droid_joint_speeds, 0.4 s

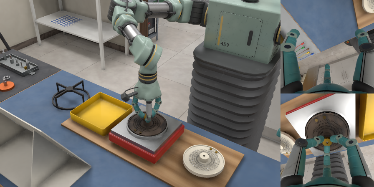R joints 104 27 -108 90 -106 94 -9, 538 -129 114, 0 0 -100, -75 -66 0, 19, tips 0 -17 145, 15 8 145, -16 8 146. L joints 110 52 -95 82 -125 128 -104, 528 369 239, 0 0 -100, 0 -100 0, 142, tips 0 82 147, 71 -41 147, -71 -41 147. Torso joints 356. Base. Camera 1244 338 779, -68 -48 -56, -57 82 0

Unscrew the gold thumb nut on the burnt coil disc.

[0.08, -0.03, -0.13, -0.01, 0.12, -0.11, -2.08, 0.97, 0.000, 0.000, 0.000, 0.000, 0.000, 0.000, 0.000, 0.000, 0.000, 0.00, 0.00, 0.00, 0.00, 0.00, 0.00, 0.00, 0.00, 0.000, 0.000, 0.000, 0.000, 0.000, 0.000, 0.000, 0.000, 0.000, 0.000, 0.000, 0.000, 0.000]
